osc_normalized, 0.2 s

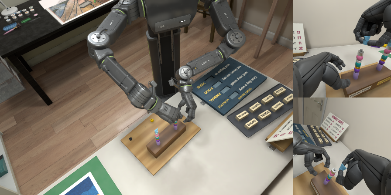R 622 -157 177, -15 21 -97, 66 75 6, 2, tips 15 28 90, 16 48 92, 5 38 53, -8 35 47, -18 36 43. L 587 -110 103, 36 -56 -74, -87 -48 -5, 34, tips 12 -16 104, 20 -63 105, 5 -62 105, -8 -34 56, -18 -33 50. Base. Camera 1081 -286 906, -64 5 -77, 23 97 -13

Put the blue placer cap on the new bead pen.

[-0.038, 0.030, -0.027, -0.012, -0.015, 0.011, 1.00, 0.000, 0.000, 0.000, 0.000, 0.000, 0.000, 0.000, 0.000, 0.000, 0.000, 0.000, 0.000, 0.000, 0.000, 0.000, -0.002, -0.001, 0.001, 0.000, 0.000, 0.000, 0.16, 0.000, 0.000, 0.000, 0.000, 0.000, 0.000, 0.000, 0.000, 0.000, 0.000, 0.000, 0.000, 0.000, 0.000, 0.000, 0.000, 0.000, 0.000]
